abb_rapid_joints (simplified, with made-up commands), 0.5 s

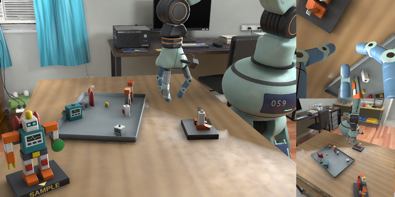R joints 66 34 99 11 46 17, 194 -470 113, -1 2 -100, 0 -100 -2, 41, tips 0 -28 147, 25 14 147, -25 14 146. Torso joints 269. Base. Camera 1053 -667 423, -93 14 -35, 14 99 1
MoveAbsJ [65.7,34.1,98.6,10.6,45.8,16.9], v10, fine, tool0;
g_MoveTo 40.5;
Set_thumb [0.0,-28.0,146.9];
Set_index [24.7,14.0,146.8];
Set_middle [-24.8,14.0,146.4];
Set_torso [268.5];
Set_base [0.0,0.0,0.0];

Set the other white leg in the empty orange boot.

MoveAbsJ [71.8,40.6,90.3,10.5,47.7,57.1], v150, fine, tool0;
Set_index [24.6,13.9,146.9];
Set_middle [-25.8,14.5,146.4];
Set_base [0.0,0.1,0.0];
